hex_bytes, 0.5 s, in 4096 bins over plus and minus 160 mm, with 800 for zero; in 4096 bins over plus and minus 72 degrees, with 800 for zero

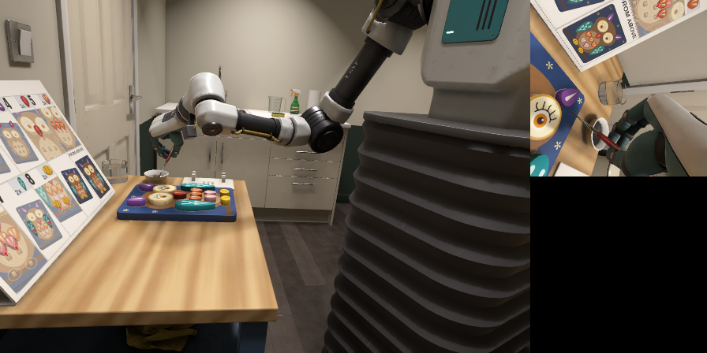R -235 199 814, -2 82 57, -100 -2 0, 4, tips 15 37 124, 22 57 125, 5 55 125, -10 40 59, -21 40 53. Base. Camera 305, 3 28 96, 100 -9 0

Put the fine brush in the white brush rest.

71B72690A8AB8C8A0DFFF800800800800800800800800800800800800800800800800800800
